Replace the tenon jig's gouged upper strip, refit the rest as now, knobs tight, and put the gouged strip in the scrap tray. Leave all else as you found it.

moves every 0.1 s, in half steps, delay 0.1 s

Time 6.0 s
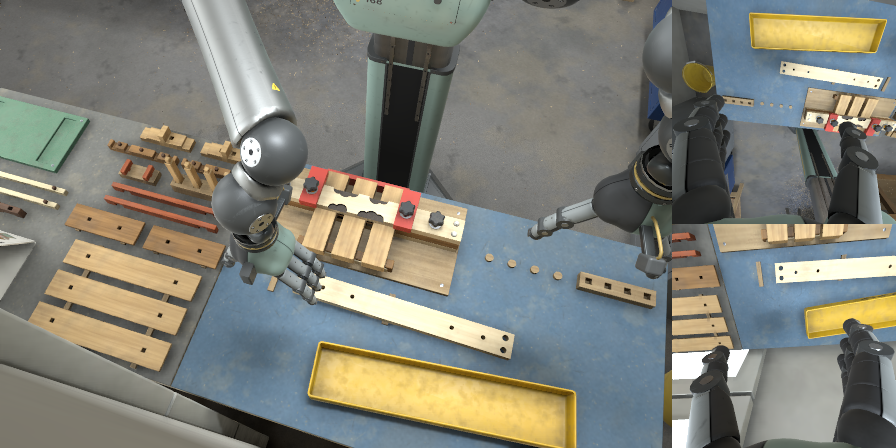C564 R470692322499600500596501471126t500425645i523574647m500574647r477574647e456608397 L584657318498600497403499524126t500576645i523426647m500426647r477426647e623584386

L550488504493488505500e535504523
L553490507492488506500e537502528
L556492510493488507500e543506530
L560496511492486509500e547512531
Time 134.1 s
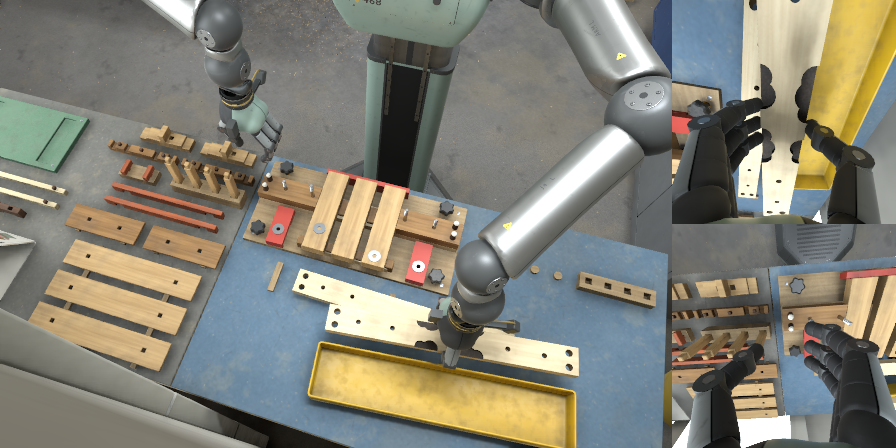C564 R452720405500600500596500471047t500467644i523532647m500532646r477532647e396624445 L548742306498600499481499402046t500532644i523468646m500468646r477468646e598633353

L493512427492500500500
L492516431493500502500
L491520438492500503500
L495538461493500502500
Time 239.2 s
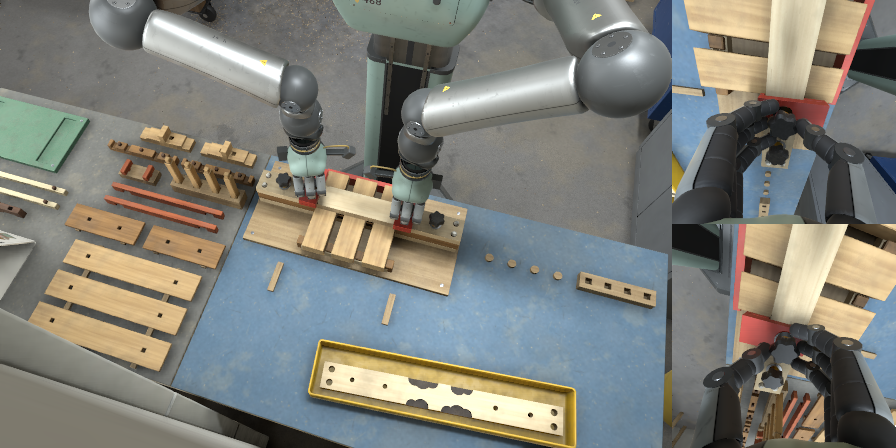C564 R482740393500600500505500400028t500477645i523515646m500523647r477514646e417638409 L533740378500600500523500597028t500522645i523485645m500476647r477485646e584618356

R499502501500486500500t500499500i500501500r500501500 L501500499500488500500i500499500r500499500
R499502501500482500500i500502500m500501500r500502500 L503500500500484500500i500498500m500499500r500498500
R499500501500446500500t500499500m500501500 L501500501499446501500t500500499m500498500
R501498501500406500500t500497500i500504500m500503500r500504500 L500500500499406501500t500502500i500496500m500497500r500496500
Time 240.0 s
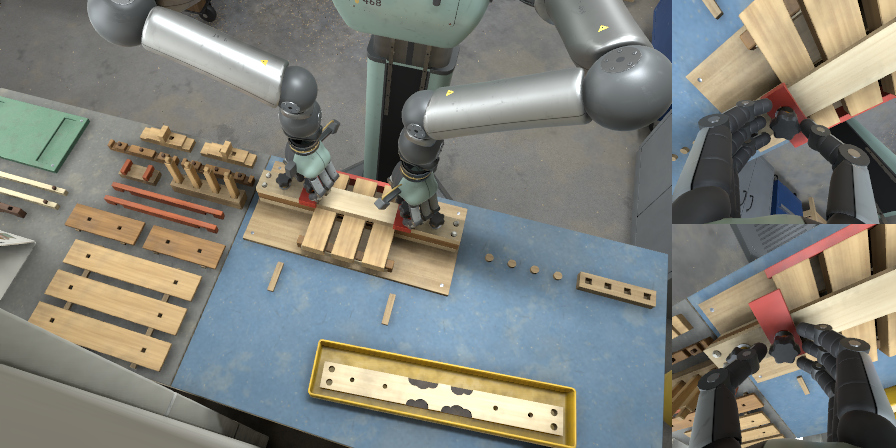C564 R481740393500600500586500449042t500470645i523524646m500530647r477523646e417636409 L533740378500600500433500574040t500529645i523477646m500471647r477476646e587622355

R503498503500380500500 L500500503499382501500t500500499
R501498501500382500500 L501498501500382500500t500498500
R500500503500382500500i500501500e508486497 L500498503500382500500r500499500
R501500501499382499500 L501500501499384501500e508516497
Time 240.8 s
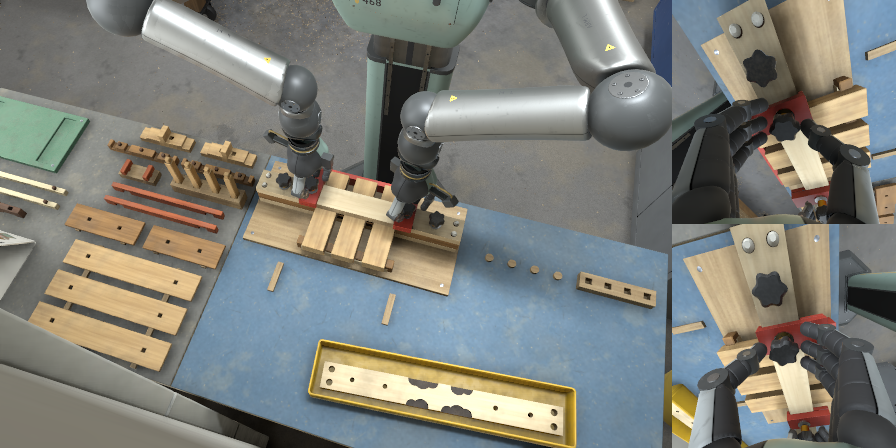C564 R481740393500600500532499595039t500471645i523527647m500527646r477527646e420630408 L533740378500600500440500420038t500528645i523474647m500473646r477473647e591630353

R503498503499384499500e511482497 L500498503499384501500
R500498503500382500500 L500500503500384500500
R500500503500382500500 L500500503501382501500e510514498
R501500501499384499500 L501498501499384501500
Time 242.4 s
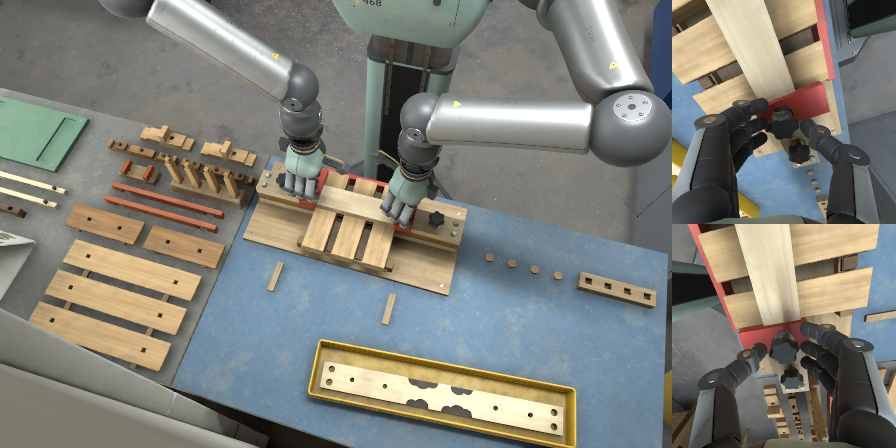C564 R481740393500600500460500408039t500471645i523527647m500527646r477527646e426620406 L533740378500600500568500573038t500528645i523474647m500473646r477473647e594639352

R500500503500502500500t500503500i500498500m500499500r500499500 Lt500498500i500502500m500501500r500502500
R500500503500508500500t500506500i500495500m500495500r500496500 L500498500500506500500t500495500i500505500m500504500r500505500
R501500501500512500500 L500498500500514500500t500495500
R501498501500512500500t500506500i500495500r500496500 L500498503500514500500t500495500i500505500m500504500r500505500
R500498503500508500500t500505500i500496500m500495500r500496500 L500498503500508500500t500495500i500504500m500504500r500504500
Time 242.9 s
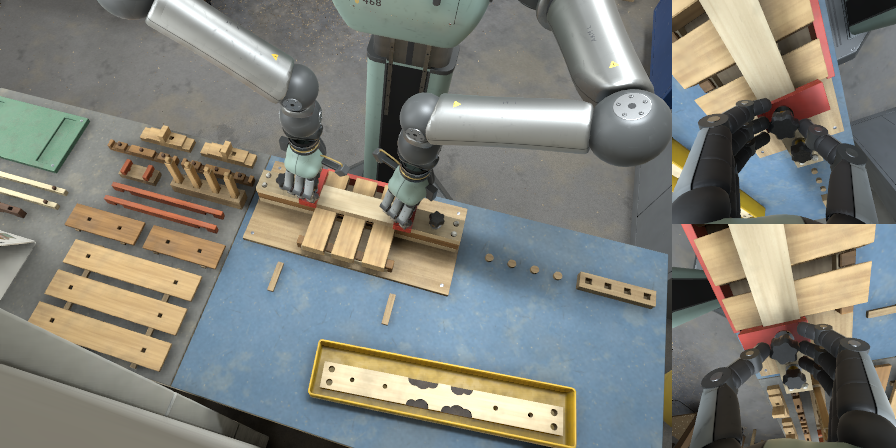C564 R481741393500600500455500411031t500475645i523523647m500524646r477524646e426620406 L533740378500600500572500569031t500525645i523478647m500476646r477477647e594638352

R500498503500508500500t500502499i500499500m500499500r500501500 L500498503499506501500t500498500i500501500m500501500r500501500
R500498500500514500500t500505498i500499499m500498499r500499500 L500500503499514501500t500495498i500501499m500502499r500501499
R500498500500552500500t500508497i500498499m500496499r500498500 L501500501500552500500t500492497i500502499m500504499r500503499e496490502
R501500501499594501500t500511496i500496499m500494498r500496499 L501500501501594499500t500491497i500503499m500505499
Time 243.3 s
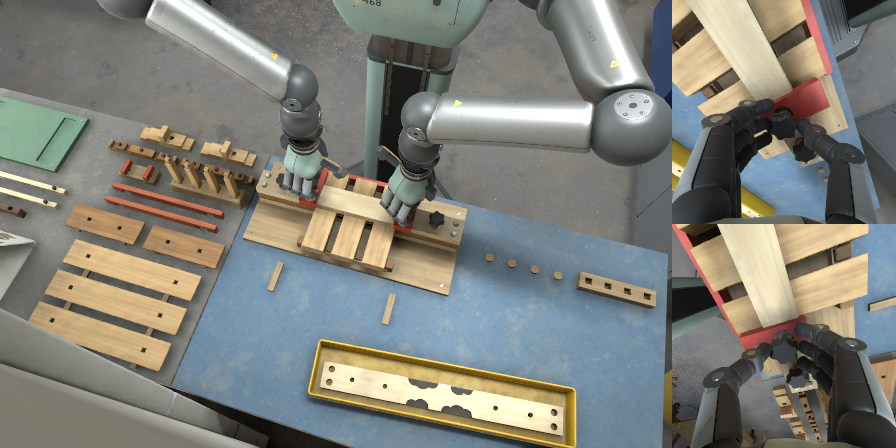C564 R481740393500600500444500417030t500476645i523520646m500524647r477522646e425621407 L533740378500600500580500560030t500523645i523480646m500476646r477480646e594638352

R499500501499612501500 L499498501501612499500t500491497i500503499m500507498r500504499
R499498501500616500500m500493498r500497499e489514503 L499498501500616500500m500508498e493484505
R497498500501616501500t500510497 L499498501500616500500i500502500
R497498500500616503500 L500498503500614497500
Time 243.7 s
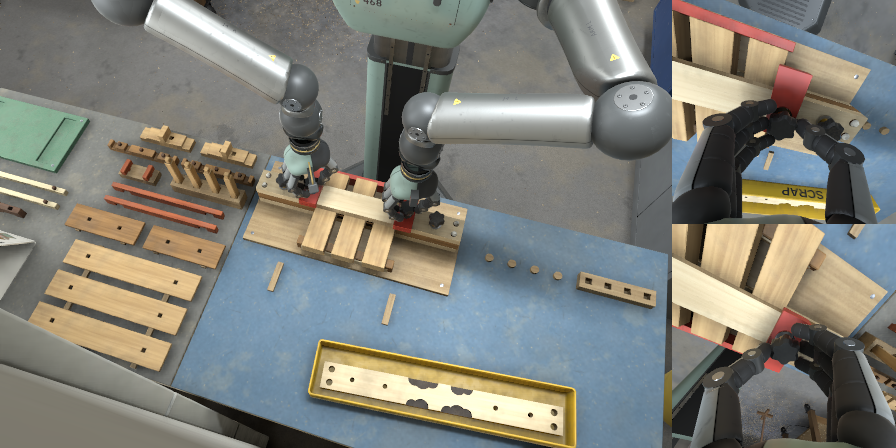C564 R482740393500600500401500485029t500478645i523517646m500524646r477519645e423624407 L533740377499600500598500482028t500522644i523483645m500475646r477483645e593635353

R496498502500618503500 L500498503500616497500e487484502
R496498502499618501500 L499498504501618499500i500501500r500501500
R497498503499618501500e492514503 L500498506500618500500m500509498
R497498503500616500500 L502498504500616500500e495482503
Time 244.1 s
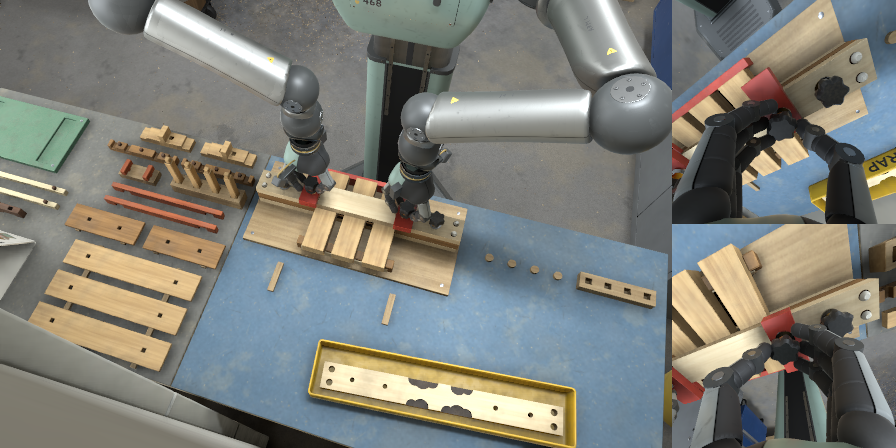C564 R482741393500600500425500566029t500478645i523517646m500524646r477518645e421628407 L533740377500600500550500413028t500521644i523484645m500475646r477484645e591632353

R496498504501616501500 L503498505500616497500
R496498504501614501500 L503498505500614497500
R497498506500616503500t500509497e495512503 L503500505500616500500e492482503
R497498506500618503500 L504500504500618500500
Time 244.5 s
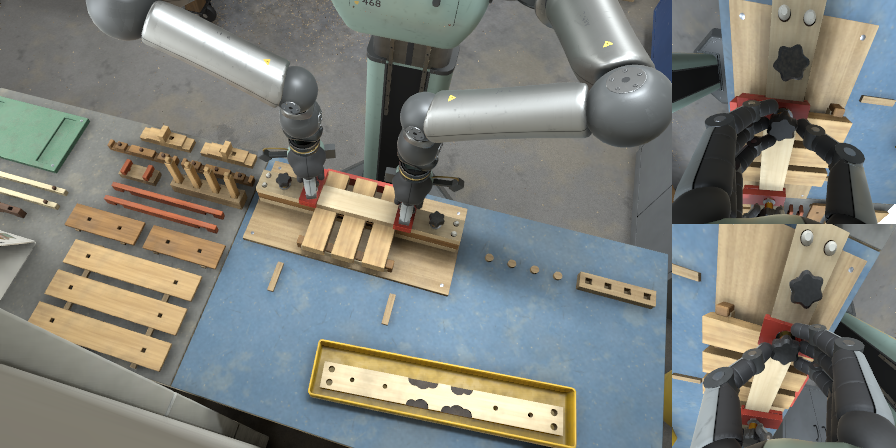C564 R481741393501600500502500600029t500478645i523517646m500524647r477518645e419631408 L533740377500600500466500406028t500522644i523484645m500476646r477485645e590628354

R497498506501616501500 L504498504499616499500
R497498506501616501500e495514503 L504498504500614497500
R500500506501616501500 L506498503500616497500
R500498506501614501500 L507500501499616499500e490480505
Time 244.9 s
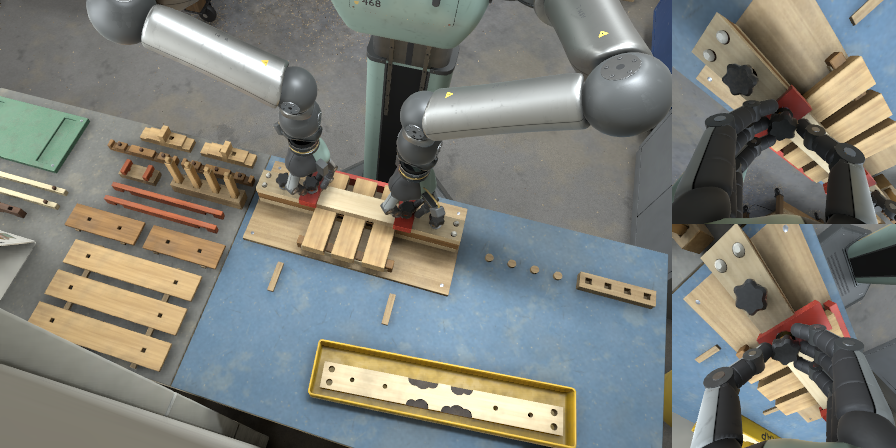C564 R481741393500600500578500562029t500478645i523517646m500525647r477518645e418634409 L532740378500600500406500465028t500522645i523484645m500476646r477485645e587624355

R500498506500616500500 L507500501500616500500
R503498505499616501500e496512502 L507498501501616499500t500491497
R503498505501618501500t500508498i500499500m500490498 L506498500499616499500e500504500
R503498503501616501500 L506500500499616499500
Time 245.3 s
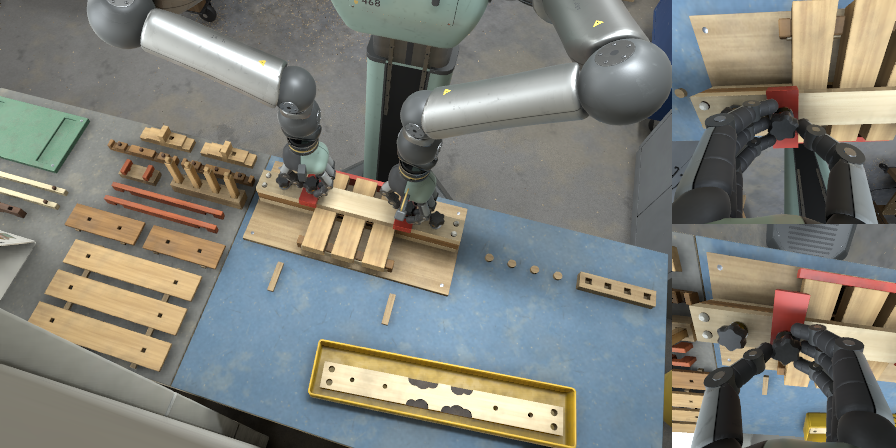C564 R481741393500600499598500481029t500479644i523517646m500525647r477518645e417637410 L533740378500600500413500549028t500522645i523484645m500476646r477485645e585620356

R503498503501616501500e500508500 L506500500500616500500
R503498503501618501500e505490497 L504498498500616500500
R504498501499618501500e507490495 L504498498499616499500
R503498500499610501500 L504498498499610499500
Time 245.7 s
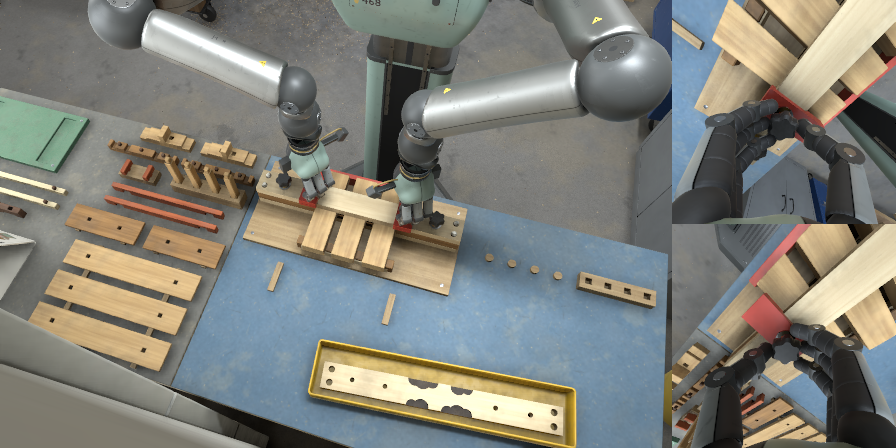C564 R481741393500600500548500412029t500479645i523516646m500525647r477518645e417638410 L533741378500600500481500598028t500522645i523484645m500476646r477485645e584619356

R503498500500568500500 L503500500500568500500
L501500499500524500500
R501498499500504500500
hold
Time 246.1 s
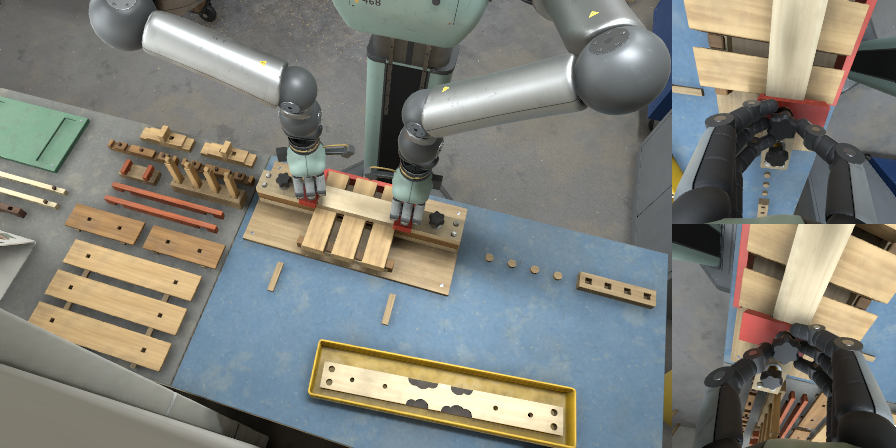C564 R481741394500600500509500400028t500478645i523516646m500524647r477518645e417639410 L533741378500600500523500597028t500522644i523484645m500476646r477485645e583617357

R501498499500498500500t500507498i500499500m500493498r500499500 L501498499500498500500t500493499m500506499
R501498499500492500500t500502499m500498499 L501498499500492500500t500498500m500502500
R501498499500486500500t500499500i500501500m500501500r500501500e504494498 L501498499500486500500t500501500m500499500
R501498501500488500500 L501500499500488500500i500499500r500499500
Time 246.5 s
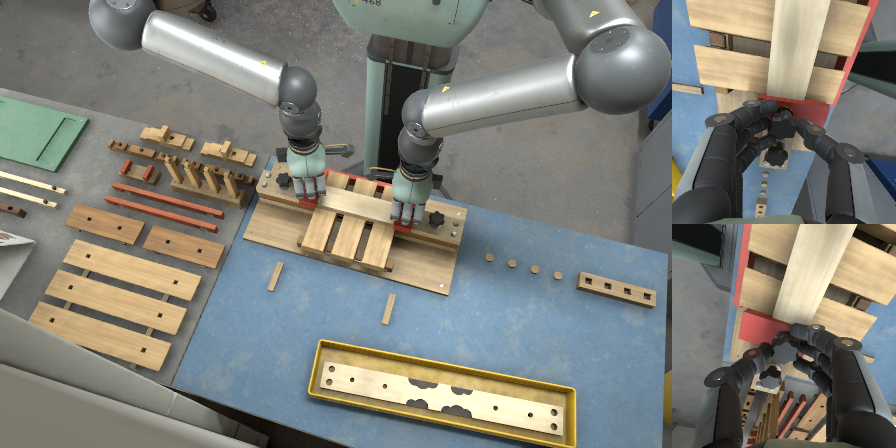C564 R481741393500600500511500401030t500477645i523515646m500524647r477517645e416639410 L533741378500600500520500598029t500523645i523484645m500476647r477485645e583617357

R501498501500482500500i500502500m500501500r500502500 L503500500500484500500t500500499i500498500m500499500r500498500
R501498501500446500500t500499500i500502500m500502500r500502500 L501498501499446501500t500500499m500498500
R501500501500406500500t500497500i500504500m500504500r500504500e504488496 L501498501499406501500t500502499i500496500m500496500r500496500
R501500501499388499500t500494499i500508500m500505500r500506500 L500500503500388500500t500504500i500495500m500496500r500495500
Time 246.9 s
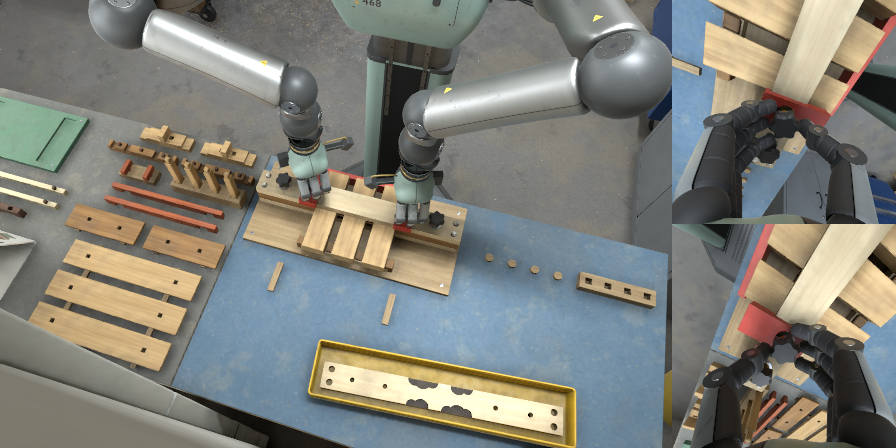C564 R481741393500600500541500409033t500475646i523517646m500526647r477519645e417638409 L533740378500600500489500599033t500525645i523483645m500475647r477483645e584618357

R499498501499384499500i500508501m500503500r500506501e503482500 L499500501500384500500i500496500m500498500r500496500
R500498503500384500500t500497500i500507501m500500499r500505501 L499500501499384501500
R500498503500382500500t500499500m500498500 L501498501499384501500t500501500i500498500m500501500r500498500e508516497
R500498503500382500500 L503498503500382500500i500496501r500496501
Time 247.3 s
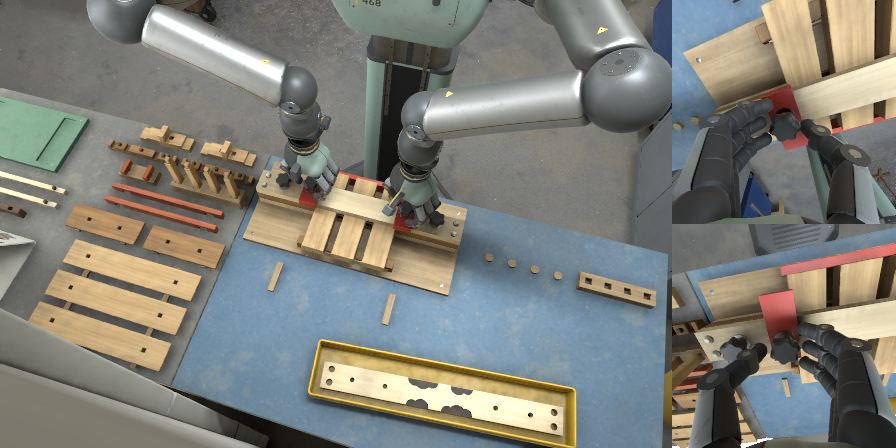C564 R481741393500600500596500473041t500471645i523525646m500529646r477525646e418634409 L533741377500600500417500556039t500528645i523479645m500472647r477479645e587623355

R502500504500384500500e505486497 L502498504500384500500i500496501r500495501
R503500503499384499500m500499500 L500498503499384501500i500496501m500501500
R501498501499384499500e507484498 L500498503499384501500e508516497
R501498501500384500500 L501500501500384500500
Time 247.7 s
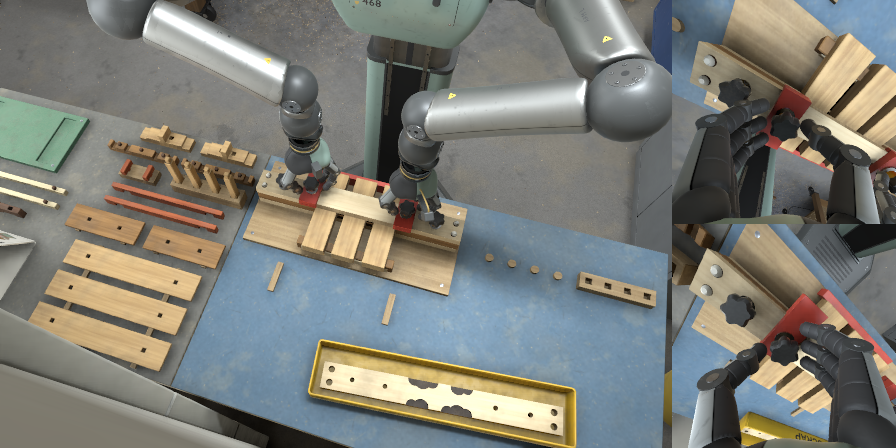C564 R481741393500600500583500556039t500471645i523527646m500528647r477526646e419632408 L533740378500600500404500473038t500529645i523475646m500473647r477474646e589627354

R501498501500382500500 L499500501500384500500i500499500
R500498503501382499500e507484498 L501500501499384501500e508518497
R500498503500384500500 L501498501499384501500
R501498501499384499500 L501498501500382500500r500499500
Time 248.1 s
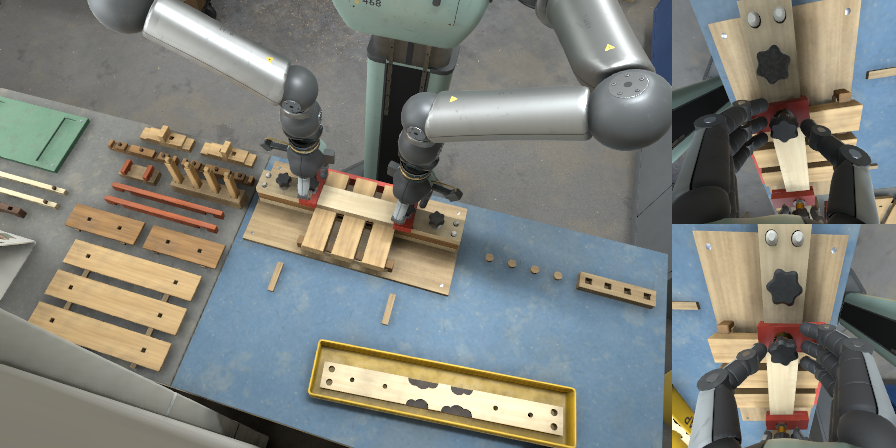C564 R481741393500600500510500599039t500471645i523527646m500527647r477526646e421628408 L533741378500600500459500409038t500529645i523474646m500473647r477474646e591630353

R501500501500382497500e507484498 L500498503500382500500e507516498
R499498501500384500500 L500498503499384501500
R500498503500382500500 L500500503499384501500
R502500504499382499500 L501500501500384500500e504512498
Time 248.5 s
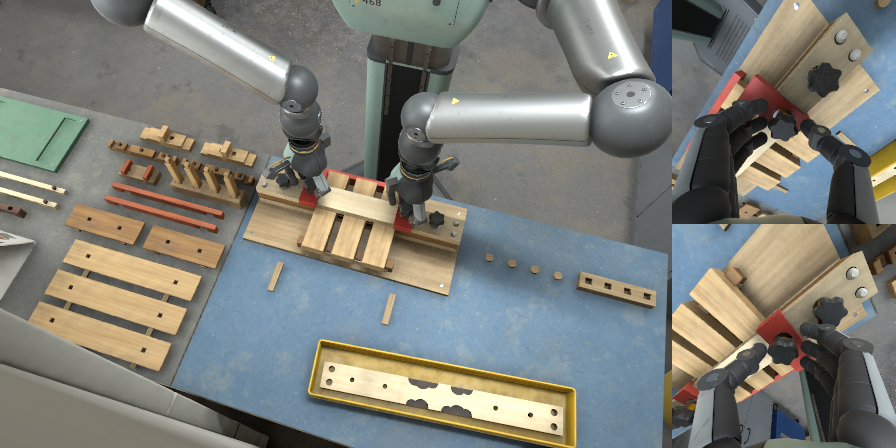C564 R481741393500600500430500571039t500471645i523527646m500527647r477526646e423624407 L533741378500600500544500410038t500529645i523473646m500473647r477473646e592634353

R501500501499384499500e493508502 L501498501500384500500
R499498501500384500500 L500498503499382501500
R500498503501384499500 L500498503499384501500
R501498501500382497500 L500498503499384501500e507512498
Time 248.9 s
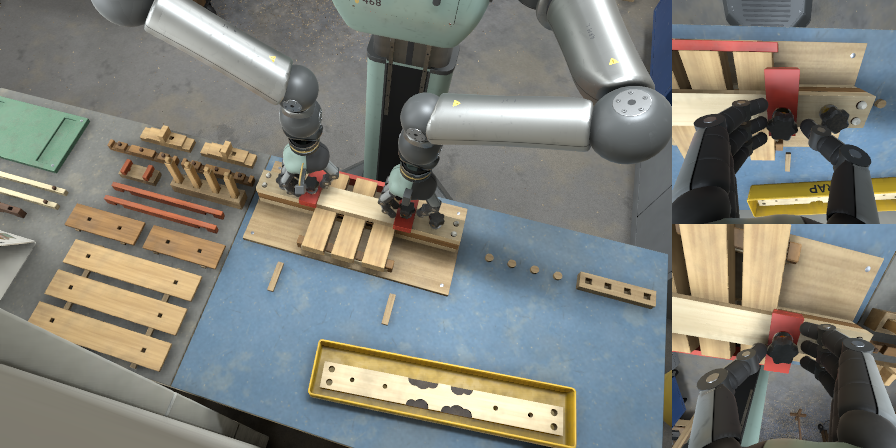C564 R481741393500600500400500492039t500471645i523527646m500527647r477526646e423624407 L533741378500600500597500476038t500529645i523473646m500473647r477473646e594637353

R501498501499384499500e496508502 L500500503500384500500e494488500
R500498503499384499500 L500500503500384500500
R500500503500392500500 L499498501499392501500e503504500
R500500503500432500500 L501498501499432501500
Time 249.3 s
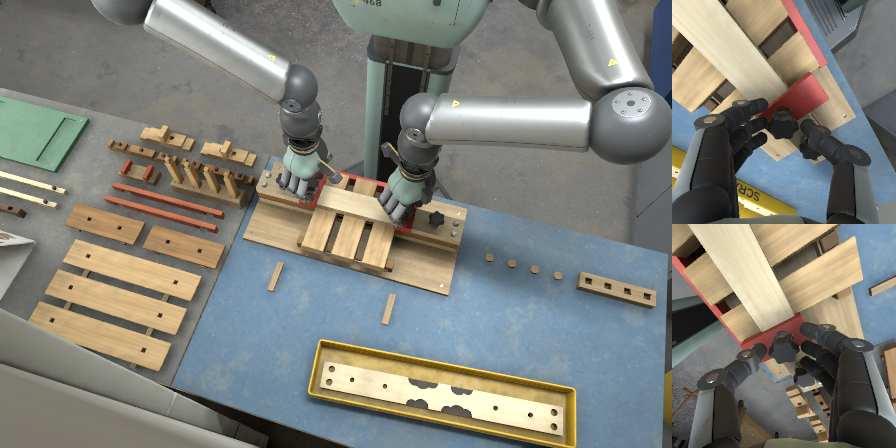C564 R481741393500600500442500419039t500471645i523527646m500527647r477526646e423624407 L533741378500600500581500558038t500529645i523473646m500473647r477473646e593637353

R501498501
L500498503500496500500
hold
L500500503
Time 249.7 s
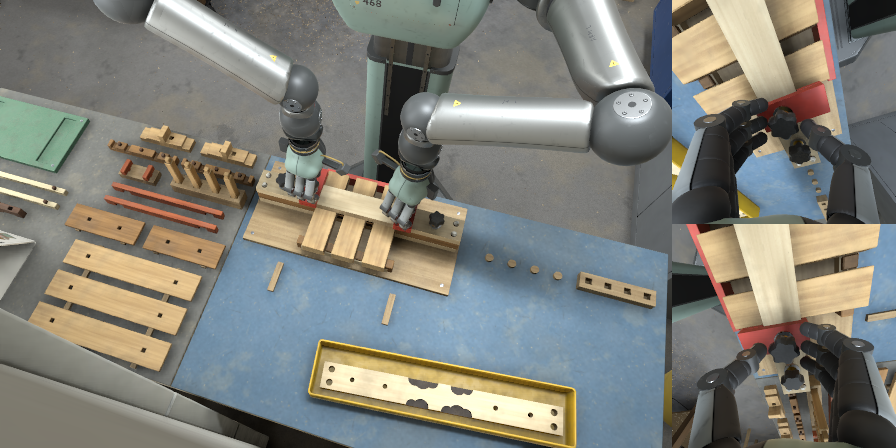C564 R481741393500600500459500409039t500471645i523527646m500527647r477526646e424623407 L533740378500600500568500574038t500529645i523473646m500473647r477473646e594638353

Rt500502500i500498500m500498500r500499500 L501500501500502500500t500499500i500501500m500502500r500501500
R501498501500506500500t500505500i500495500m500495500r500496500 L501498501500508500500t500496500i500505500m500505500r500504500
R501498501500512500500t500505500m500495500 L501498501500512500500m500505500
R500498503500512500500t500505500i500495500m500495500r500496500 L500498503500512500500t500496500i500505500m500505500r500504500
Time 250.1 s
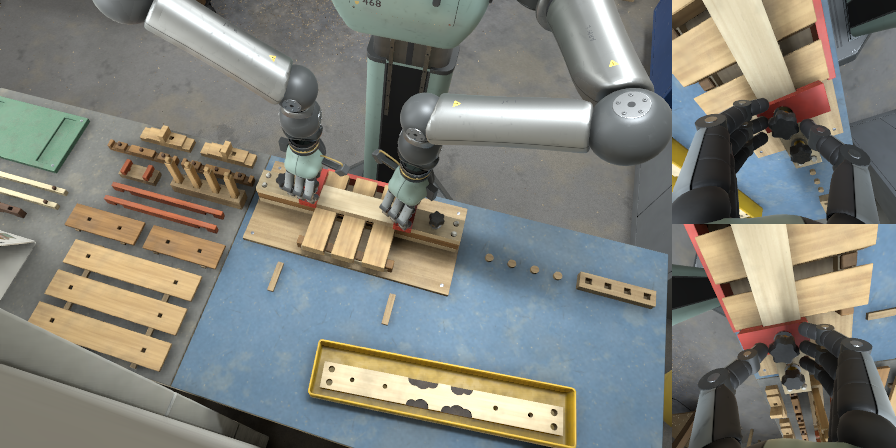C564 R481741393500600500457500410034t500473645i523524647m500525647r477524646e424623407 L533741378500600500570500571034t500527645i523476646m500476647r477475646e594638352

R500498503499510501500t500505500i500496500m500495500r500496500 L500500503500508500500t500496500i500504500m500501500r500504500
R500498503499508501500t500502499i500499500m500498499r500501500 L500500503500508500500t500501500i500503500r500504500
R500500503500514500500t500505498i500499499m500497499r500499500 L500498503500514500500t500498500i500501500m500502499r500499500
R500500503500552500500t500509497i500498499m500495498r500498499 L500498503500552500500t500495499i500501500m500505499r500501500e497490500
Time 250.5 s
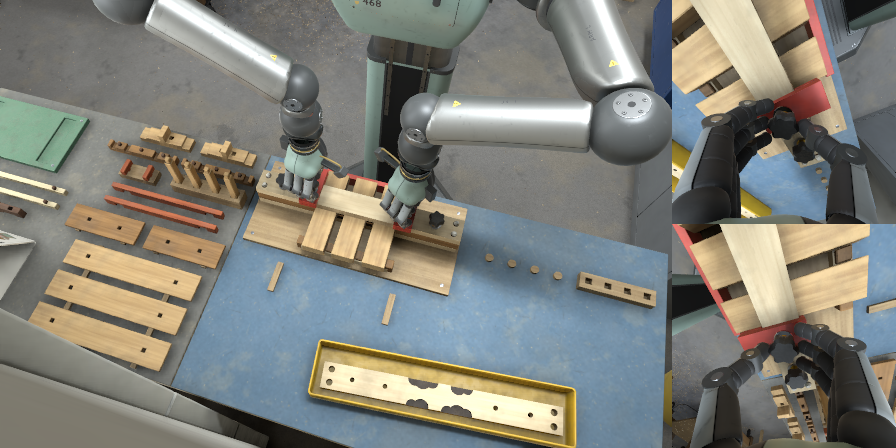C564 R481741393500600500450500414031t500475645i523520646m500524647r477522646e424623407 L533741378500600500575500566031t500525645i523480646m500476647r477479646e594638353

R500498503500594500500i500497499m500494498 L500500503500594500500t500491497i500503499m500507498r500502499
R500498500500612500500t500509497m500493498r500496499 L500500503500612500500t500494498i500501499m500506498r500501499
R500500500500614500500 L500498503501614499500t500497499e493482502
R499500501500616503500i500498500e494512500 L500498503501616499500t500496499
